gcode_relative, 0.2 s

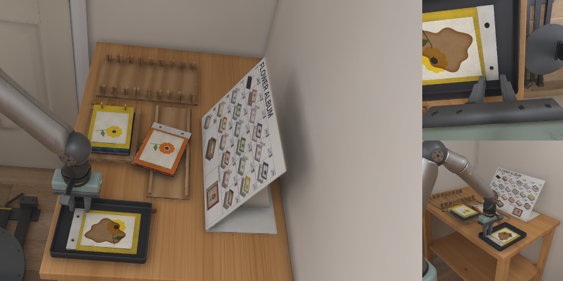R 445 -84 8, 0 0 -100, -100 2 0, 28. Camera 633 -842 1093, 10 69 -72, 99 -1 13

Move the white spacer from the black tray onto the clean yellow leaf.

G91 G1 X0.0 Y0.0 Z0.0 A0.0 B0.0 C0.0 S11.5
